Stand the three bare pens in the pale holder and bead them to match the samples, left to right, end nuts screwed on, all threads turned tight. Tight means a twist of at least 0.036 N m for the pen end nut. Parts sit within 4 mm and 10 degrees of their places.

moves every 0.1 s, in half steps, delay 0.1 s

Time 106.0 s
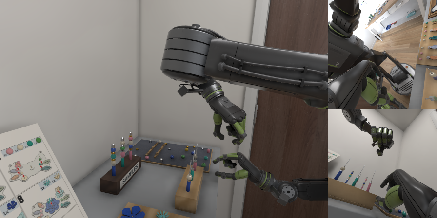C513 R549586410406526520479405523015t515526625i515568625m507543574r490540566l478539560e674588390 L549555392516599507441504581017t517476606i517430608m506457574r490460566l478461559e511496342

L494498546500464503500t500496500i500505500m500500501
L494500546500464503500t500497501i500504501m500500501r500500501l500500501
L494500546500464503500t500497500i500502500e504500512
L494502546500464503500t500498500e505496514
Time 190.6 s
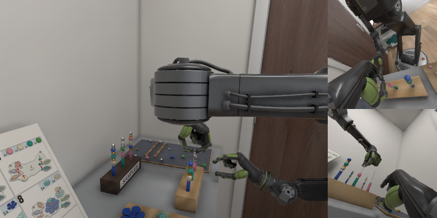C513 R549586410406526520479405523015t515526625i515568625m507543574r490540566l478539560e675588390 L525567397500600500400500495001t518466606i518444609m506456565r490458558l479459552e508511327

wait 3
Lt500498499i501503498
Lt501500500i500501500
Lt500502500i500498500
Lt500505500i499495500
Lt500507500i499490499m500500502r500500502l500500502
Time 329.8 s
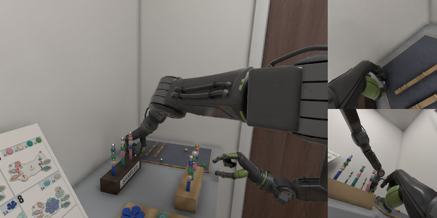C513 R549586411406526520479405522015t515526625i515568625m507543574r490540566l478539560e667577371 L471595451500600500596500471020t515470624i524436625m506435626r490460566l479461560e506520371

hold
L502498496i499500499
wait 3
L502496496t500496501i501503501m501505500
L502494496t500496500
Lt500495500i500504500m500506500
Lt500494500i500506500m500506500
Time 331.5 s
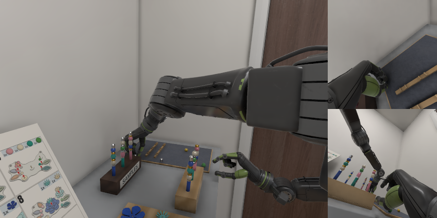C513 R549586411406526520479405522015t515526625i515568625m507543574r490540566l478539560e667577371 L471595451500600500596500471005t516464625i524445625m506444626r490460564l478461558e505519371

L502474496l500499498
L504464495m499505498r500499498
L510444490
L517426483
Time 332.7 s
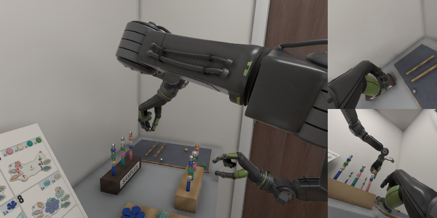C513 R549586411406526520479405522015t515526625i515568625m507543574r490540566l478539560e667577371 L490558432500600501596500471004t515464625i524445625m506444626r490458559l479460554e489492354

L577478422e491480477
L580482423e495482484
L580488423
L580490423498500501500
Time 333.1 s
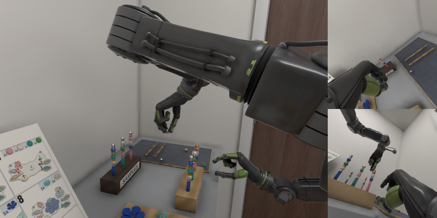C513 R549586411406526520479405522015t515526625i515568625m507543574r490540566l478539560e667577372 L504554417500600501596500471004t515464625i524445625m506444626r490458559l479460554e486487348

L580494423
L579498425e512488513
L564502439e515490517
L547506456e513496518
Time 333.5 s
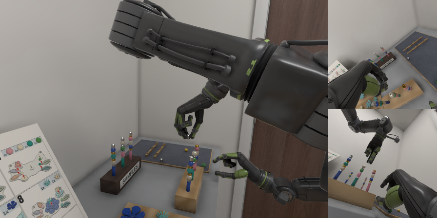C513 R549586411406526520479405522015t515526625i515568625m507543574r490540566l478539560e667577372 L522553399500600501595501470004t515464625i524445625m506444626r490458559l479460554e487485348

L525506477e509500513
Lm500504499
L503498498499500498500t499494498
hold
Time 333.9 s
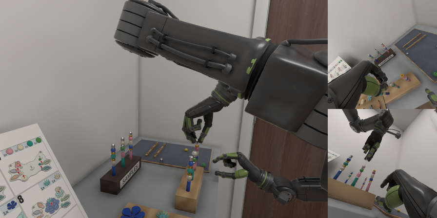C513 R550586411406526520479405522015t515526625i515568625m507543574r490540566l478539560e667577372 L526554395500600500596500471004t515463625i524445625m506443626r490458559l479460554e489484351

Lm500505498r500500501l500500501
hold
hold
hold
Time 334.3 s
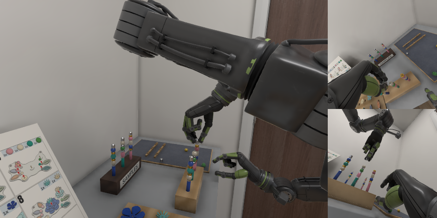C513 R549586411406526520479405522015t515526625i515568625m507543574r490540566l478539560e667577372 L527554395500600500596500471005t515464625i524445625m506443627r490458560l478460555e489484350

hold
hold
L503500500
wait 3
L502512503497500507500
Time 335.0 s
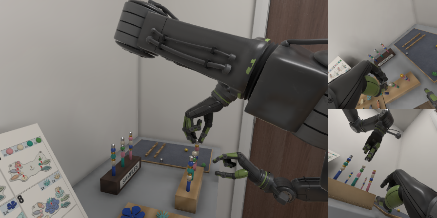C513 R549586411406526520479405522015t515526625i515568625m507543574r490540566l478539560e667577372 L527554395500600500596500471005t515464625i524445625m506443627r490458560l478460555e489484351

L500526507495500511500
L502526506497500510500
L503518500
L500510497
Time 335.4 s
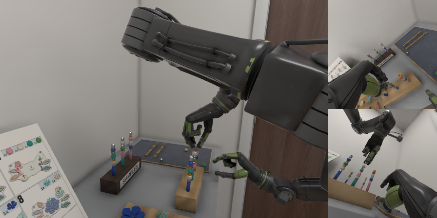C513 R550586411406526520479405522015t515526625i515568625m507543574r490540566l478539560e667577372 L526559396494600498595505470005t515464625i524445625m506443627r490458560l478460555e492486355

L502506496
L503504498
L502502499
L502500499
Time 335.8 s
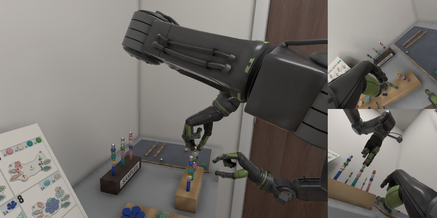C513 R549586411406526520479405522015t515526625i515568625m507543574r490540566l478539560e667577372 L526561396494600498595505471005t515464625i524445625m506443626r490458560l478460555e492487356

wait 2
L502494499
L502490499
hold
L503494498
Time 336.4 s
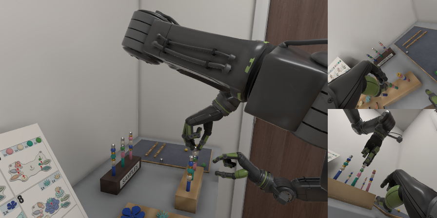C513 R549586411406526520479405522015t515526625i515568625m507543574r490540566l478539560e667577372 L526561396494600498595505471005t515464625i524445625m506443626r490458560l478460555e492487356

hold
hold
hold
L502500499
L502504499
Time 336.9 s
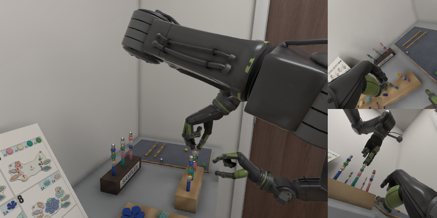C513 R549586411406526520479405522015t515526625i515568625m507543574r490540566l478539560e667577372 L526560396494600498595505471005t515464625i524445625m506443626r490458560l478460555e492487356

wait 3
Lt500497499i500501500m500503499
Lt500499500i500501500m500501500
Lt500502500i500498500m500498500
Lt500504500i500495500m500496500
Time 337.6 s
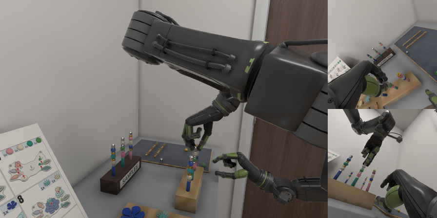C513 R549586411406526520479405522015t515526625i515568625m507543574r490540566l478539560e667577372 L526561396494600498595505471006t515465625i524445626m507443627r490458560l478460555e492487356

Lt500508499i501490499m500490499r500501501l500500501
Lt500506500i500491500r500501503l500501502
Lt500503500i500495500m500496499r500502503l501501503
Lr500501503l501501503
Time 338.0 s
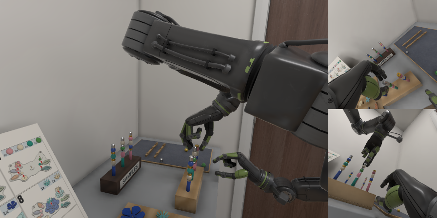C513 R550586411406526520479405522015t515526625i515568625m507543574r490540566l478539560e667577372 L526561396494600498595505471022t515471625i524435625m507434626r490459562l478460556e492487356

Lm500502500
Li500501500m500501500r500500502l500500502
L502492499
L502486499
L502478499502500496500
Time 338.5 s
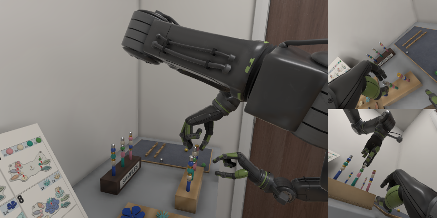C513 R549586411406526520479405522015t515526625i515568625m507543574r490540566l478539560e667577372 L526560396494600498595505471021t515471625i524436625m506435626r490460565l479461559e492487356

L500470497503500490500
L499468496505500489500
L500472497503500493500
L503482498
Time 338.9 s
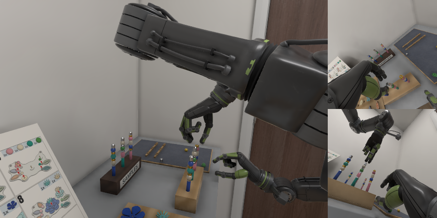C513 R549586411406526520479405522015t515526625i515568625m507543574r490540566l478539560e667577372 L526554396501600501596500471021t515471625i524436625m506435626r490460565l479461560e489485351

Le504490499
hold
hold
hold
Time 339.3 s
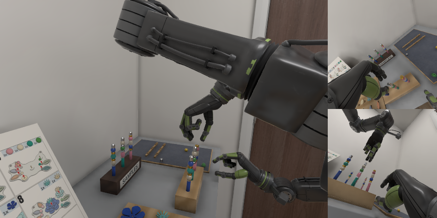C513 R550586411406526520479405522015t515526625i515568625m507543574r490540566l478539560e667577372 L526553396501600500596499471021t515471625i524436625m506435626r490460565l479461560e489484350

R500498500
R500498503 B498500500
R499498508 B495499500
R498496511 B492499500
R495496514 B490499500
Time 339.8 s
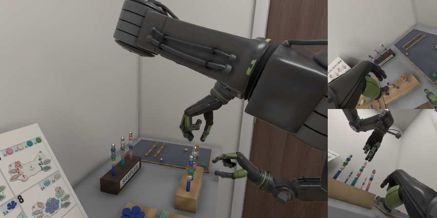C513 R549587412406526520478405522015t515526625i515568625m507543574r490540566l478539560e667576371 L526553396501600500596499471021t515471625i524436625m506435626r490460565l479461560e489484349

R493496517 B489499499
R491498521 B487499499
R492498526 B486499499
R492498526 B486498500
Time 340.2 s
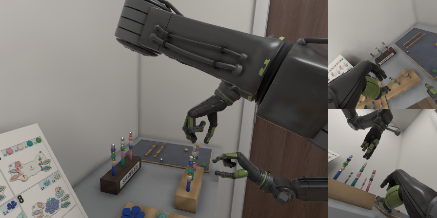C513 R549586411406526520479405522015t515526625i515568625m507543574r490540566l478539560e665575369 L528553391501600500596499470021t515471625i524436625m506435626r490460565l479461560e491484345

R492498526 B485498500
R492498526 B485498499
R492498523 B485498499
R492496523 B486499500
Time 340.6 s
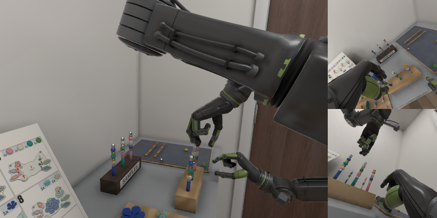C513 R549586412406526520479405522015t515526625i515568625m507543574r490540566l478539560e663573367 L530553386501600500596499470021t515471625i524436625m506435626r490460565l479461560e493484339

R494498522 B488499500
R493498517500498500500 B490499499
R495500514 B492499499
R498498511 B494499500
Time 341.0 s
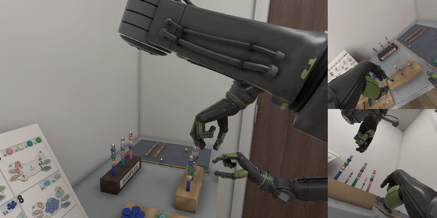C513 R549586411406526520479405522015t515526625i515568625m507543574r490540566l478539560e660571364 L532553379501600500595499470021t515471625i524436625m506435626r490460565l479461560e495484334

R499498506 B496499500
R501496502
hold
hold
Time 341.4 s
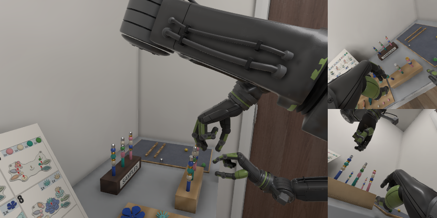C513 R550586411406526520479405522015t515526625i515568625m507543574r490540566l478539560e660570363 L533553378501600500595499470021t515471625i524436625m506435626r490460565l479461560e496484332

hold
hold
R503498498
hold
hold
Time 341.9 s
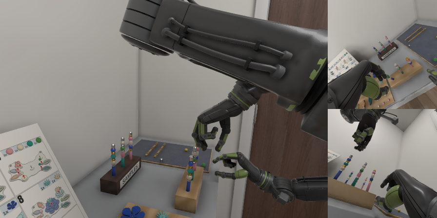C513 R550586411406526520478405522015t515526625i515568625m507543574r490540566l478539560e660570363 L533553378501600500595499470021t515471625i524436625m506435626r490460565l479461560e496484332

hold
L489490523500510500500
L477482546500522500500
L467478561500530500500
L465478567500534500500
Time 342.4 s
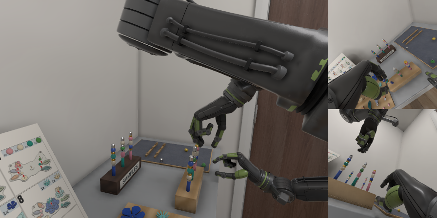C513 R550586411406526520478405522015t515526625i515568625m507543574r490540566l478539560e660570363 L531551383501600500593499463021t515471625i524436625m506435626r490460565l479461560e494484330

L462484570501534502500e491502487
L461490573501534502500e494502492
L463502571501534502500
L465518567500534500500
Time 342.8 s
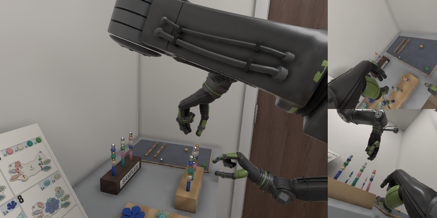C513 R549586411406526520478405522015t515526625i515568625m507543574r490540566l478539560e660570363 L522548399501600499580499440021t515471625i524436625m506435626r490460565l479461560e492484328

L467536563502534499500
L471548558502536499500
L471554556503536500500
L473556554503534500500e504532519
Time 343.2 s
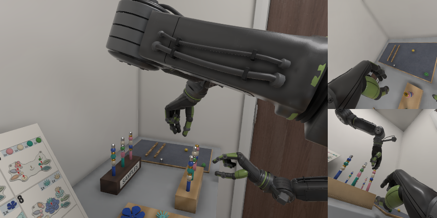C513 R550586411406526520478405522015t515526625i515568625m507543574r490540566l478539560e660570363 L515554412501600499565499424021t515471625i524436625m506435626r490460566l479461560e491491329

L474558553502534499500e509532526
L474558553502534499500e512538531
L474560553503534500500e515542531
L476560552503536500500
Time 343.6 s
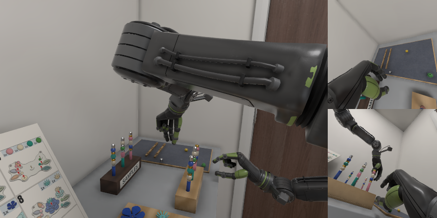C513 R550586411406526520478405522015t515526625i515568625m507543574r490540566l478539560e660570363 L507568426501600499539499408021t515471625i524436625m506435626r490460566l479461560e493498334

L476558552502536499500
L476556549502532499500
L482548540502526499500
L488534528502520499500
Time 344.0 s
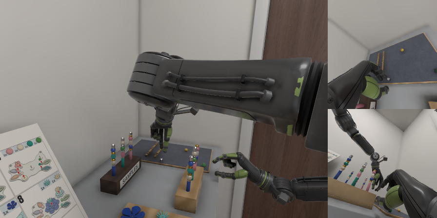C513 R549586411406526520478405522015t515526625i515568625m507543574r490540566l478539560e660570363 L500581438500600499514499401021t515471625i524436625m506435626r490460566l479461560e498509341

L498516514503512500500
L504504502501504502500
hold
hold
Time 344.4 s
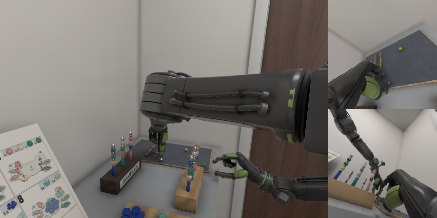C513 R549586411406526520478405522015t515526625i515568625m507543574r490540566l478539560e660570363 L498586442500600500505500400021t515471625i524436625m506435626r490460566l479461560e502516345

hold
hold
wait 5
L502494496
hold
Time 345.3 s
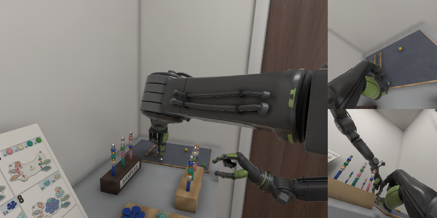C513 R549586411406526520478405522015t515526625i515568625m507543574r490540566l478539560e660570363 L499586442500600500505500400021t515471625i524436625m506435626r490460566l479461560e502516345

hold
hold
L502516506
L501534512
L503538508
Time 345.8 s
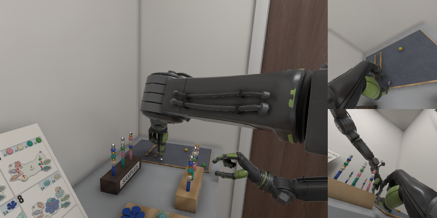C513 R549586411406526520478405522015t515526625i515568625m507543574r490540566l478539560e660570363 L498587442500600500505500400021t515471625i524436625m506435626r490460566l479461560e502517346

L501530502
L503520498
L504510495
hold
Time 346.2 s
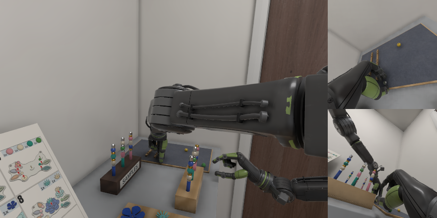C513 R549586411406526520478405522015t515526625i515568625m507543574r490540566l478539560e660570363 L498595444500600500505500400021t515471625i524436625m506435626r490460566l479461560e506523348

hold
L503502498
hold
hold
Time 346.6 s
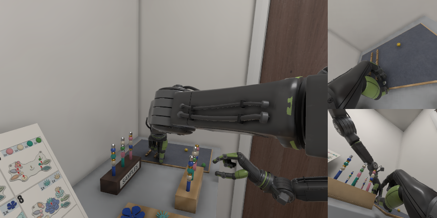C513 R550586411406526520478405522015t515526625i515568625m507543574r490540566l478539560e660570363 L498595444500600500505500400020t515471625i524436625m506436625r490460566l479461560e506523348

L504496495t500494499i500504500m500505500
L504494495
Lt500494500i500505500m500505500
Lt500496500i500505500m500505500
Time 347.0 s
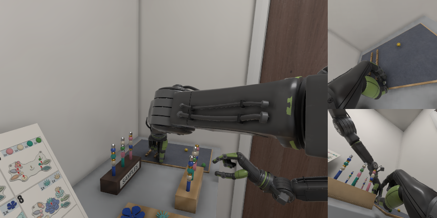C513 R549586411406526520478405522015t515526625i515568625m507543574r490540566l478539560e660570363 L498595444500600500505500400013t515467624i524439625m506439625r490460566l479461560e506523348

Lt500497500i500505500m500505500
Lt500495500i500505500m500505500
Lt500500499i499500500m500506500
Lt500497499i499502499m500501499
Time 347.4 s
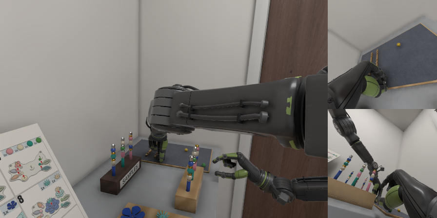C513 R550586411406526520478405522015t515526625i515568625m507543574r490540566l478539560e660570363 L498595444500600500505500400006t515465625i524443626m507444626r490460566l479461560e506523348

Lt501493497i499504498m499502498r500499498l500500498
L503494498t501493499i500503499m500500499r500500497
L505490496m500501499l501500497
L505484496t500495499r500500497
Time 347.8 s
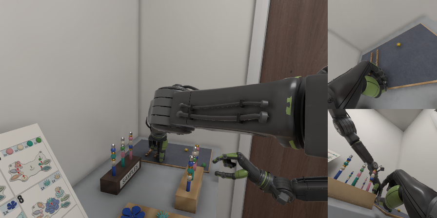C513 R549586411406526520478405522015t515526625i515568625m507543574r490540566l478539560e660570363 L498595444500600500505500400005t515464624i524444625m506445625r490460564l478461558e506523348

L502474496i499503499l500499498
L504464495
L516454481500510500500e478466486
L531444465500522500500
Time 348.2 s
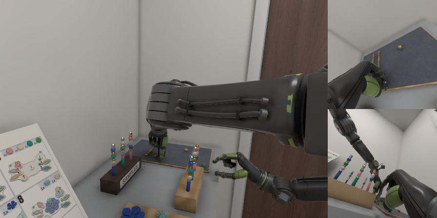C513 R549586411406526520478405522015t515526625i515568625m507543574r490540566l478539560e660570363 L498590443500600500505500400005t515464625i524443626m506445625r490460561l479460556e504520347

L539432452500530500500t501495498i499504499m500502499r500499499l500500499
L547424446500534500500
L551424444499534498500t501494498m500503499
L552426442499536498500r499499499l501500499
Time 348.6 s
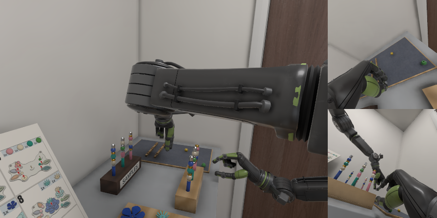C513 R549586411406526520478405522015t515526625i515568625m507543574r490540566l478539560e660570363 L506577435499600501485500401005t515464624i524444626m507445625r490459560l478460555e495510338

L555430440499536498500e476474463
L556434437499536498500e480472465
L559440435499536498500
L559446435498534501500
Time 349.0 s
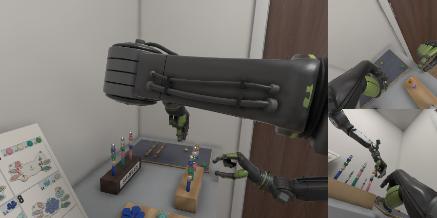C513 R550586411406526520479405522015t515526625i515568625m507543574r490540566l478539560e660570363 L517562422500600501459501409004t515464624i524444626m507445625r490458559l479460554e488504328

L551464444498528501500
L538482457499520498500
L522494476499512498500
hold
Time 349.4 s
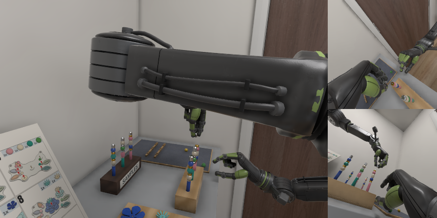C513 R550586411406526520479405522015t515526625i515568625m507543574r490540566l478539560e660570363 L527555411499600500443500418004t515464624i524444626m507445625r490458559l479460554e485502322

hold
hold
hold
hold
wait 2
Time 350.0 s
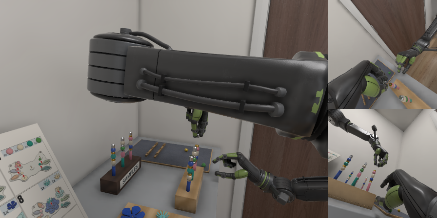C513 R550586411406526520478405522015t515526625i515568625m507543574r490540566l478539560e660570363 L528554409500600500440500420004t515464624i524444626m507445625r490458559l479460554e485502322

hold
hold
hold
L504498499
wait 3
L504510495507500503500
L507522490512500503500
